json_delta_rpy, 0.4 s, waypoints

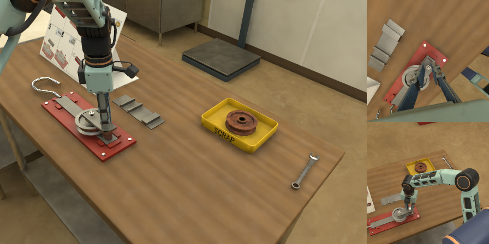R 467 192 84, 0 0 -100, -61 -79 0, 22. Base. Camera 129 -385 619, 58 51 -63, 69 -72 6

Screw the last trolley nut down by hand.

{"arm": {"rotation": {"roll": -0.1, "pitch": -0.3, "yaw": 33.7}, "grip": 0.01}, "base": {"forward": 0.3, "left": -0.2, "turn_left": 0.0}}
